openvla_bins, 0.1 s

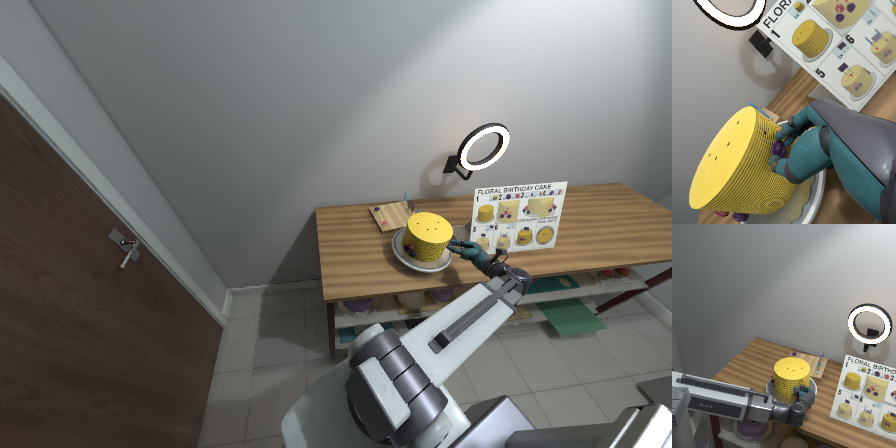R 449 83 871, -82 -19 54, 57 -38 73, 22, tips 15 28 122, 24 65 123, 6 66 123, -8 29 65, -17 31 57. Base. Camera 1655, 0 -71 -71

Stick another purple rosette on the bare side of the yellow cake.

128 128 128 128 128 128 65 128 127 128 128 129 128 128 129 128 128 128 128 128 128 128 128 128 128
